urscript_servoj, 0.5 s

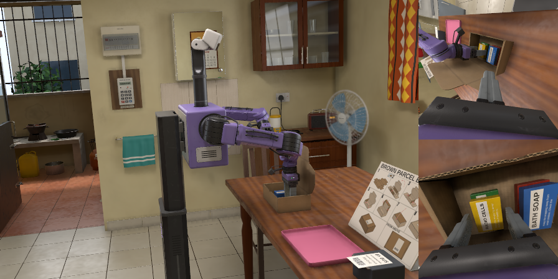R joints 78 15 74 86 -77 -83 100, 460 2 804, 0 0 -100, 2 100 0, 70. L joints 75 83 100 108 -27 -83 38, 447 270 1006, -1 -70 -71, 1 71 -70, 0. Torso joints 782. Base. Camera -240 -1903 1476, 16 97 -18, 98 -17 -6
servoj([1.3665, 0.2589, 1.2846, 1.5040, -1.3396, -1.4519, 1.7462]) # right
rq_move(66) # right
servoj([1.3013, 1.4444, 1.7388, 1.8817, -0.4678, -1.4404, 0.6608]) # left
rq_move(255) # left
set_torso([0.782])
set_base([0.000, 0.000, 0.0000])

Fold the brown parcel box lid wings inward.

servoj([1.4212, 0.6529, 1.4369, 1.8627, -1.2769, -1.3709, 1.6262]) # right
servoj([1.3746, 1.2888, 1.7915, 1.8297, -0.4869, -1.4829, 0.8451]) # left
set_base([0.000, 0.000, -0.0005])
